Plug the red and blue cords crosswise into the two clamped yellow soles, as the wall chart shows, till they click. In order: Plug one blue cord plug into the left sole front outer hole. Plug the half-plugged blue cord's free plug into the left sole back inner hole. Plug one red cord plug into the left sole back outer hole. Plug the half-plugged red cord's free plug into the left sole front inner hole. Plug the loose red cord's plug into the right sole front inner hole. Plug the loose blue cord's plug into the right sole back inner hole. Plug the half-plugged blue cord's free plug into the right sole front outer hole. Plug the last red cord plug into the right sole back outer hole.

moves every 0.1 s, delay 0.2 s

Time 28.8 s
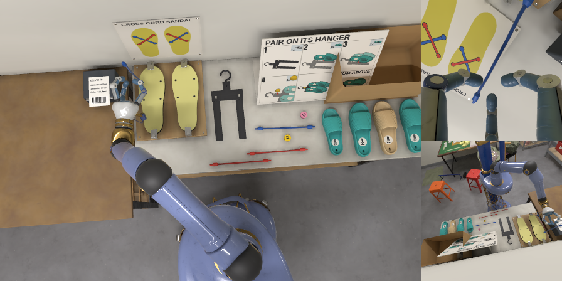C580 R423806358506501600400507506032t500476633i520512633m479512633e459740267

hold
R499489503
R498480508501500499500
R498477514
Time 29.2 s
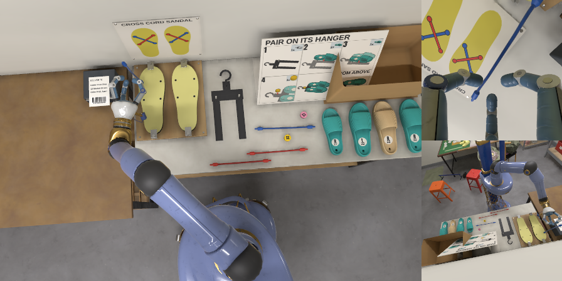C580 R423805359508500600401511508032t500476633i520512633m479512633e459740267

R499481518
R500489517
R501496514
hold
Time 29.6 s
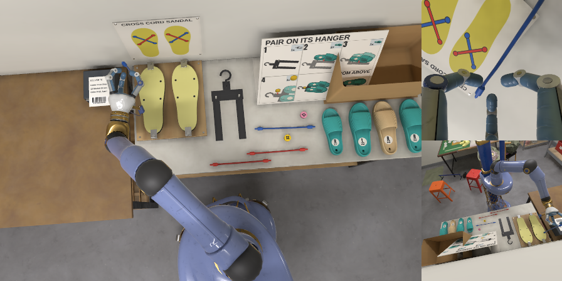C580 R423797364508499600401512508032t500476633i520512633m479512633e460737267

R500500502
R500499500
hold
Rt500503500i498498500m502499500
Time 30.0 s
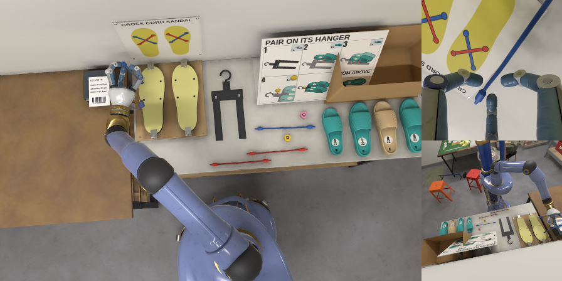C580 R423796368508499600401512508032t500476633i520512633m479512633e461738268

Rt500505500i496497500m504497500
Ri496497500
Rt500504500i495497500m504497500
Rt500503500i495497500m504498500
Rt500503500i495497500m504498500
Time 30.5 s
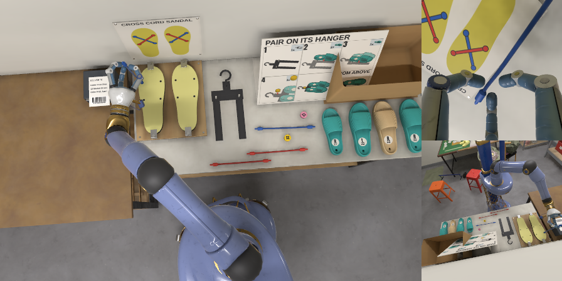C580 R423796368508499600401512508024t500481633i517510633m482510633e461738268

Rt500504500i495497500m505498500
Rt500504500i496497500m504498500
Rt500504500m504497500
Ri499499499m502499500
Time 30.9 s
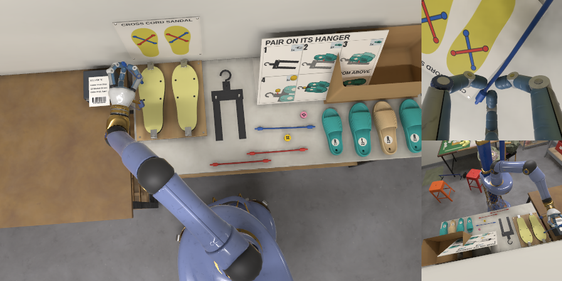C580 R423796368508499600401512508013t500485633i511506633m487508633e461738268

Rt500503498i495497497m503498498
Rt500503497i494497496m503498497
hold
Rt500503498m502498499
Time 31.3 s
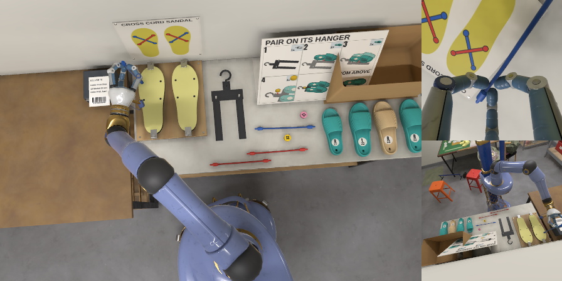C580 R423796368508499600401512508008t500487633i510506633m491506632e461738268

hold
hold
hold
hold
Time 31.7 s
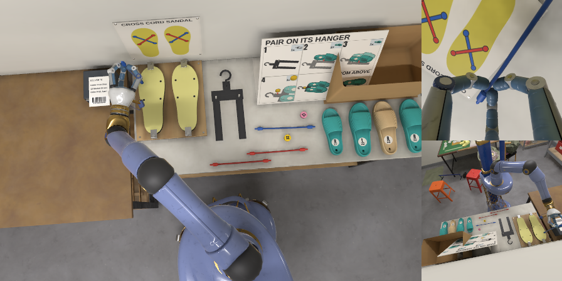C580 R423796368508499600401512508007t500487632i509506633m491506631e461738268

hold
R504499497500500507500
R509499493500501515500
R513500490500502521500
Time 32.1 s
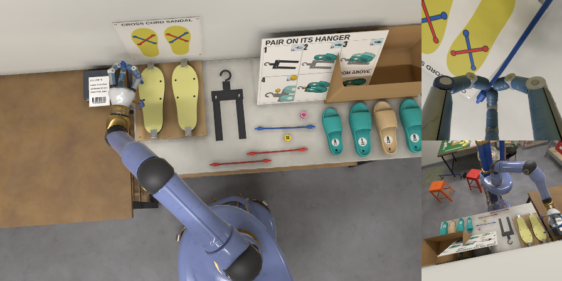C580 R423796368508499600401512508007t500487632i509506632m491506632e461738268

R515500489500503526500
R516502489500503529500i495497497m503498498e512490506
R517503488501504531500t500504498i495496497
R517504488501504532500t500505497i494496496m504497497
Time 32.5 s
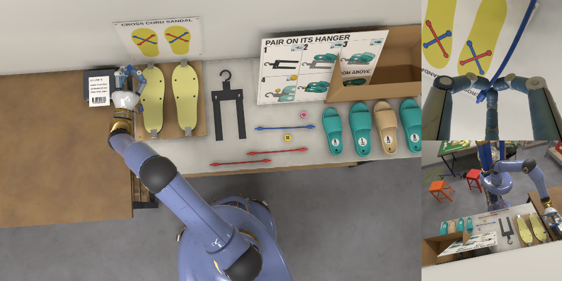C580 R428796364510501600402484510006t500487632i509506632m491506632e464734269

R516505488501504533500i494496496m505496497
R516507489501505532500t500506497i494495495m505496496
R516509491502506532500
R514510491502506532500i494495495
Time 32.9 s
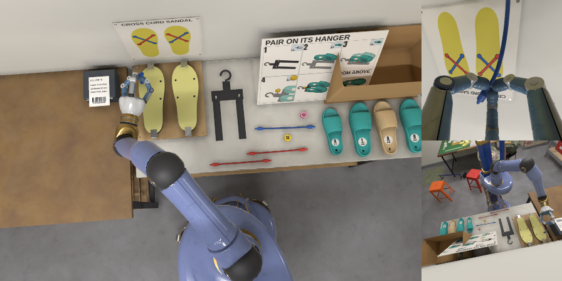C580 R434798359513505599420441514004t500487632i507505632m492506631e469730271

R513511492503505532500
R513512493503506532500e511505511
R512514494503506532500e512507512
R511514495503506532500
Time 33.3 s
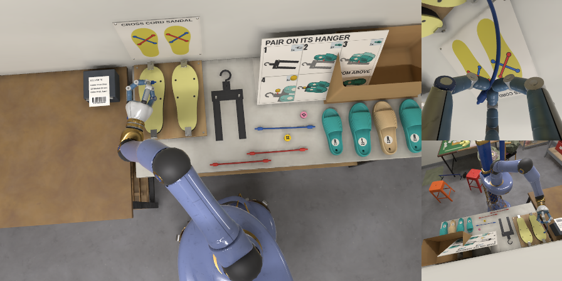C580 R441802355518509598456412516004t500488632i507505632m493506631e472730274

R509515495504507531500
R507516496504507531500
R506517498504507531500
R505516499504507531500
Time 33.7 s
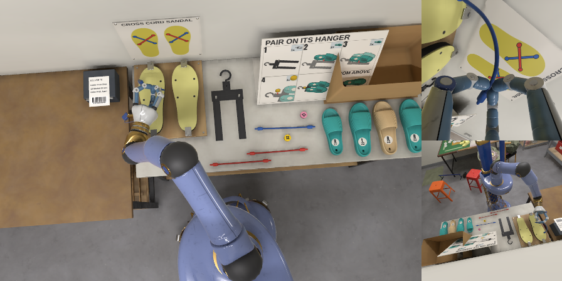C580 R445808352521513597502401513004t500488632i507505632m493506631e477733278

R504516501505508531500
R502517502505508531500e508519511
R501517502505508531500
R499517503505508531500
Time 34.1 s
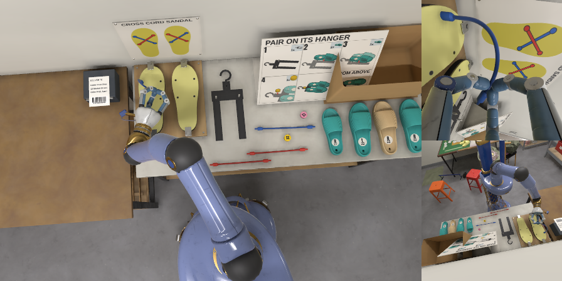C580 R448816352525517595546411504004t500488632i507505632m493506631e479739282

R498516504506508530500
R497515505506508528500
R497513506505508525500
R496510505504506520500
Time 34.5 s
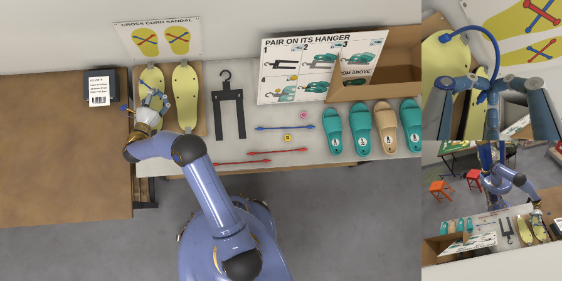C580 R447823353528521594580440490004t500488632i507505632m493506631e482747286

R497507504503505515500
R498504502502502509500t500505497i494496496m503496497
Rt500503498i497497498m501498499
R500500499500500500500t500503499
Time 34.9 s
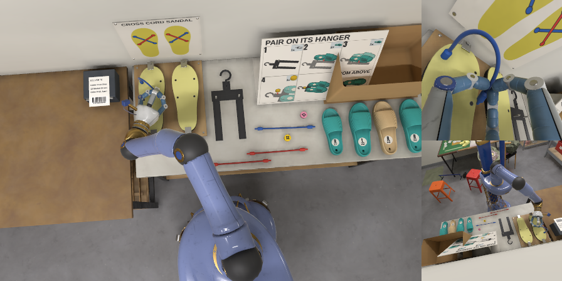C580 R446827355530524592592467478004t500488632i507505632m493506631e483753287

hold
hold
R499503501
R498505501
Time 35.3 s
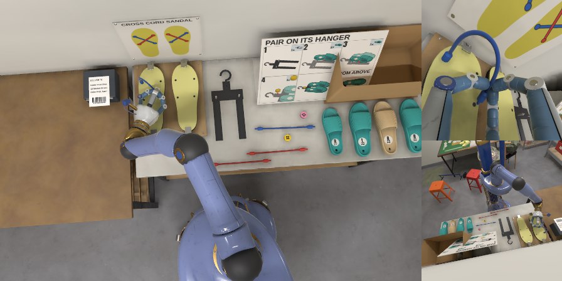C580 R446828355530524592593470477004t500488633i507505632m493506631e483754287

R499506500
R501504500
R502503500
R503503501
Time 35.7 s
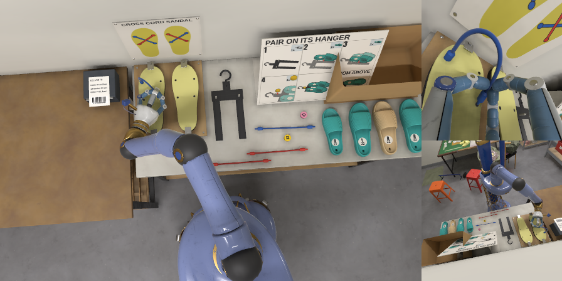C580 R446830356530524592593470477004t500488633i507505632m493506631e482755287

R502503501
R501503500
hold
hold
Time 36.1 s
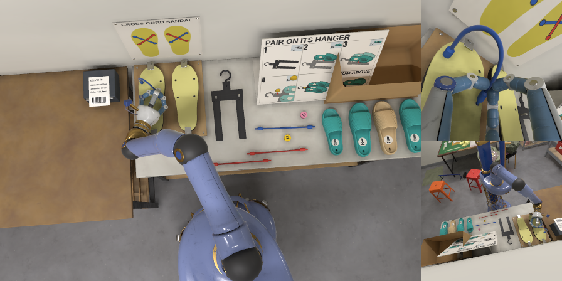C580 R447831356530524592593470477004t500488633i507505632m493506631e482756287

Rt500504498i496497497
Rt500504497i495496496m502496498
Rt500505497i494496496m503496497
R501501498498499498500i494495495m504496497
R502501497495498496500t500506497
R502501496493498495500m504496497
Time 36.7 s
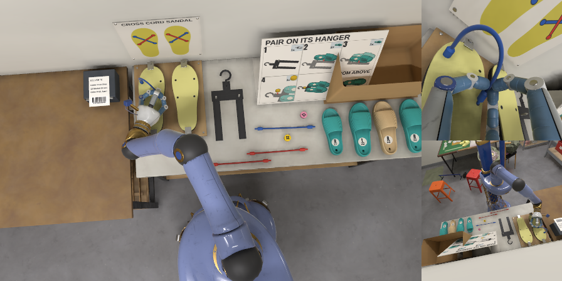C580 R447831356530524592593470477004t500488633i507505632m493506631e482756287

R502501495492498494500
R502502494491497494500t500505497i494495496m503496497
R503502495491497494500i495496496m502497498e507492502
R503502495493498494500t500504498i496496497e507495502
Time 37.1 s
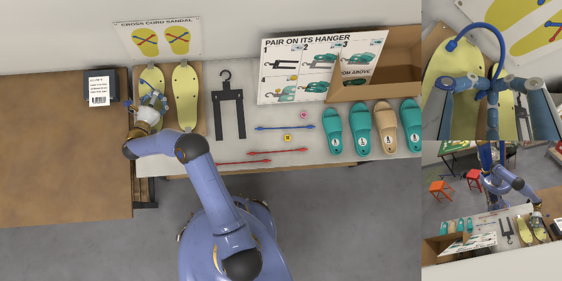C580 R447831354530530591591463483003t500488633i507505632m494505631e484753288

R502502496494498495500i496496498m500498499
R501504498t500503498i497497498
R501505499m500499500
R501506500t500503498i498497498
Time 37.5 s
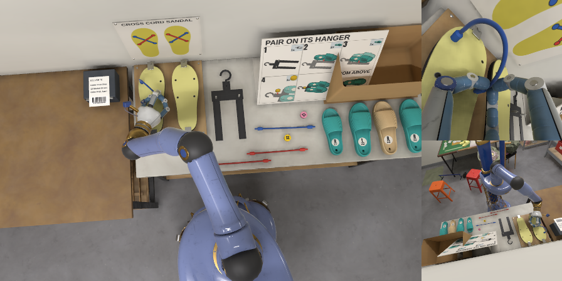C580 R448831353529537589588454490003t500488633i507506632m494505631e486750288

R501507500i498497499m499500500
R501508500m500499500
R501509499i496496498
R501509499t500504498i494495497m501498500
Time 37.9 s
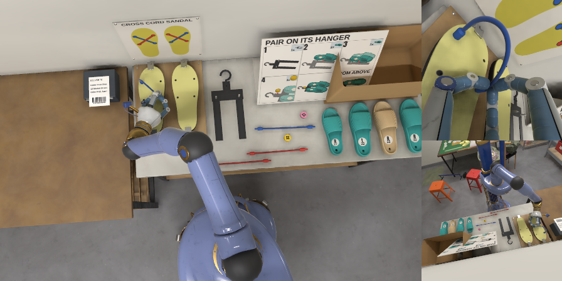C580 R448832353529537588588454491004t500488633i508507633m494505631e486751288

R501509499t500503498i495495497m500498500
R501509500
Rm499498500
R502506501i496496498
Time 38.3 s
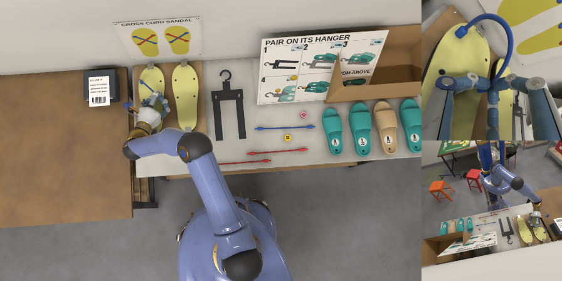C580 R448834353529537588588454491004t500488633i508507633m495505631e485752288

R502505502t500502499m498499501
R502501501
R502497501m499498501
R501497501
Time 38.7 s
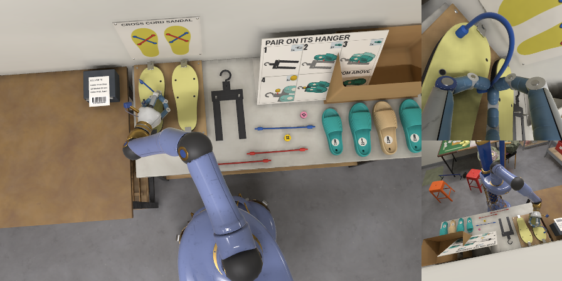C580 R448834353528537588588454491004t500489633i509507633m494506631e486752288

hold
Rm499500500
Ri497496498
Ri497497498m498500500
R501499501t500498499i501499499m496502501
Rt500492499i508503499m490505501
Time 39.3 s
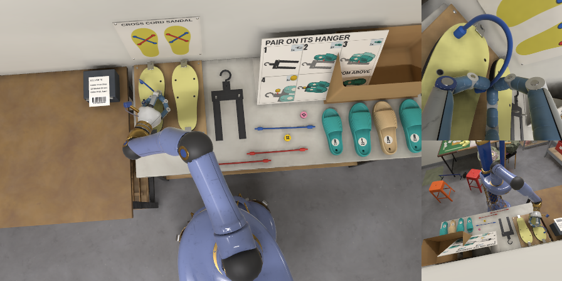C580 R448833353529538588588454491004t500488634i508507634m493505631e486751288

R501498501t500489500i512505499m487507501
R500498501t500490500i513505500
Ri511504501
Ri505502500
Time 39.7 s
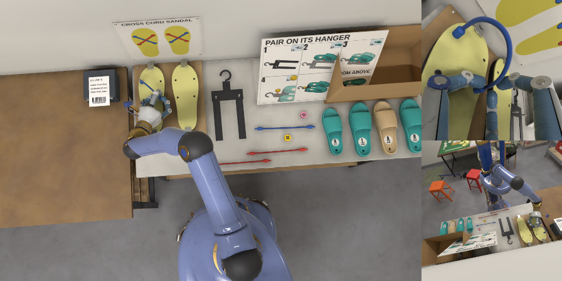C580 R448833353529538588588454491023t500479633i515510632m483510632e486751288

Ri501500500
hold
Rt500501500
Ri499500500
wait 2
R497494489499496499500
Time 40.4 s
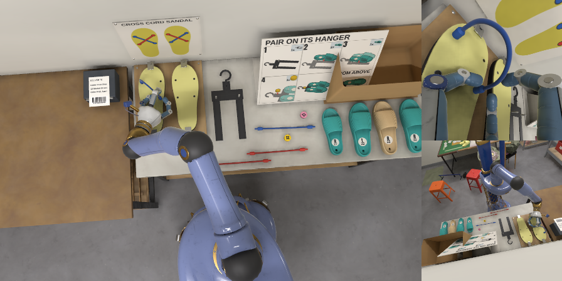C580 R448832353529538588588454491032t500476633i521512632m479512633e486750288

R494487478497492498500
R491480467496486500500
R492476462495483504500
R500475462492486512500e534458496
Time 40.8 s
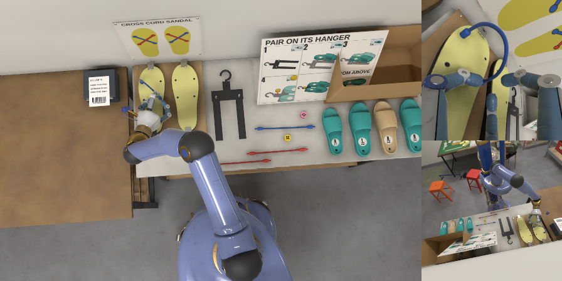C580 R446829347522539589588452499032t500476633i521512632m479512633e487746288

R509478466488492518500e546461497
R517485473485501521500e548469497
R520492479483508521500e545478497
R520497484483512520500e541486497
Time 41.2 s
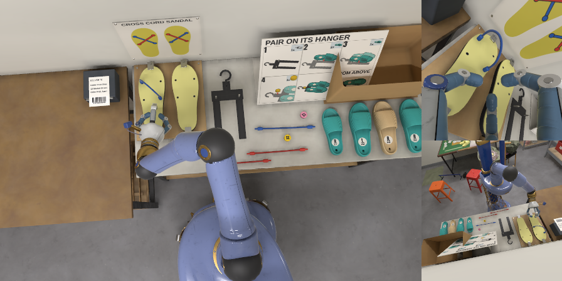C580 R446820332498552586594471519032t500476633i521512632m479512633e500730286

R519499486483515519500e538490497
R518499488483517518500
R517499489484518517500
R516499489485519516500
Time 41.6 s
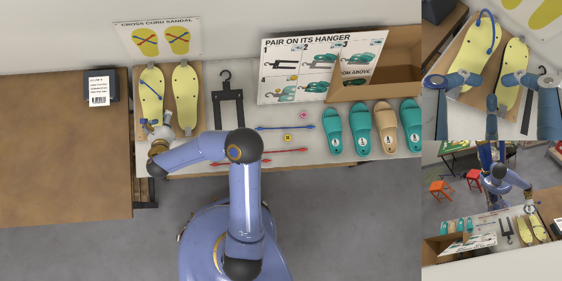C580 R454819325495569572600502505032t500476633i521512632m479512633e517723284

R515499490485520515500
R515499490485521514500e528502497
R515499490485521514500
R516500490485521513500
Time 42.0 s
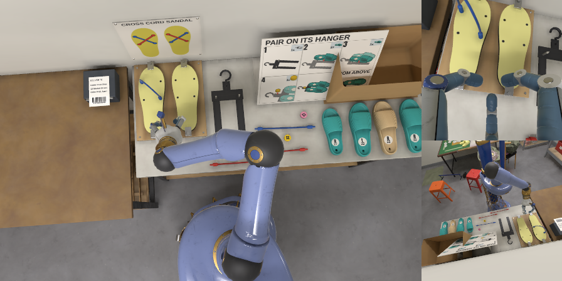C580 R461819320495582557594523475032t500476633i521512632m479512633e529720282

R516500490486522511500
R516499490486523510500
R516499489486523509500e521504495
R517499488486524508500e521505495
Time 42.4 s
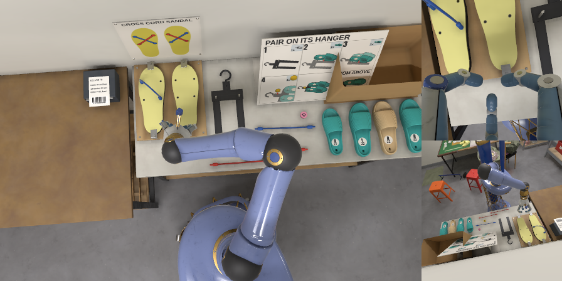C580 R467819315495591541576530442032t500476633i521512632m479512633e539721280

R519500487486524506500e519504495
R522500485486525504500e518502493
R525501483486524503500e520501491
R533503477488521502500e526499485
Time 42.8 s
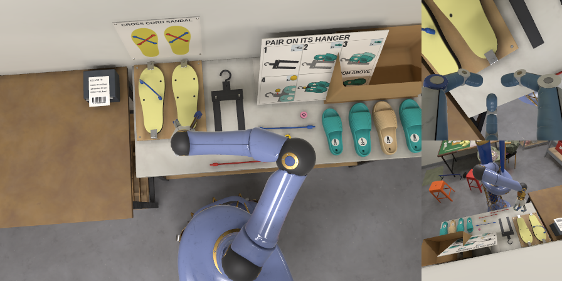C580 R475819309495597524547523415032t500476633i521512632m479512633e548722278

R540506472490517501500e531498480
R543509469491515500500e531498478
R542511470491513499500e527498478
R535511474493510498500e521499482
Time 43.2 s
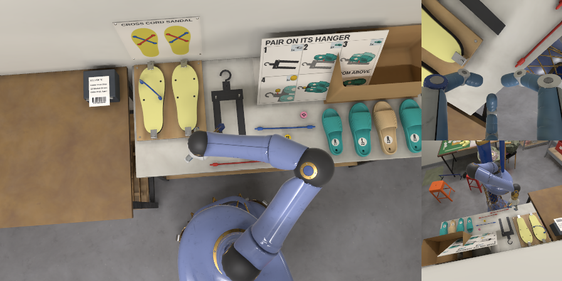C580 R489821299497599509520510402032t500476633i521512632m479512633e559722272

R527509480495507498500
R515505489497503498500
hold
R501501500499500499500
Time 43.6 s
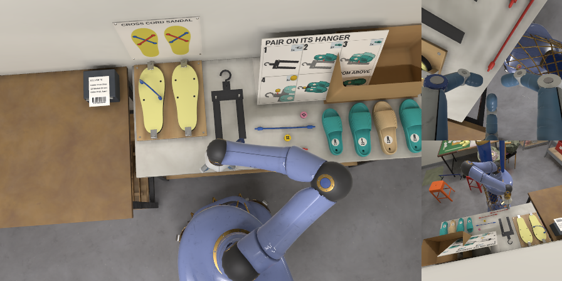C580 R503825288499600501506501400032t500476633i521512632m479512633e569721263

hold
R500502500
R502512499
R504526498
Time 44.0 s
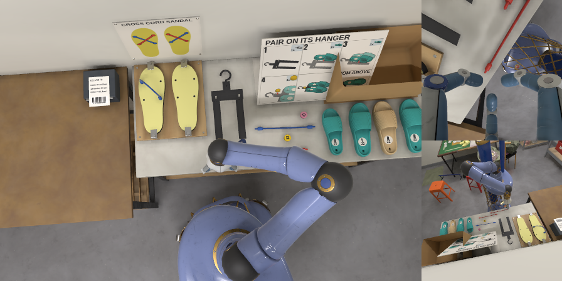C580 R503825288500600500506500400032t500476633i521512632m479512633e569721263

R506537498e501523515
R506542498e502528516
R504537498e499526515
R501527499e499519511
